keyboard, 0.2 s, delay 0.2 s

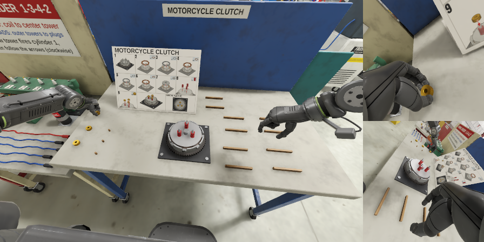R 288 357 266, 0 100 1, -90 0 44, 27, tips 13 12 105, 12 66 105, 5 37 62, -8 34 55, -18 33 50. L -438 496 500, 0 100 -1, 24 -1 -97, 16, tips 13 -26 103, 20 -55 105, 4 -55 104, -8 -34 51, -17 -33 46. Base. Camera 509, 0 75 66, 100 0 0

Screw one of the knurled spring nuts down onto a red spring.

L> d39 r19 s12 q1 x15 ring 0 0 -1 little 0 -1 -1
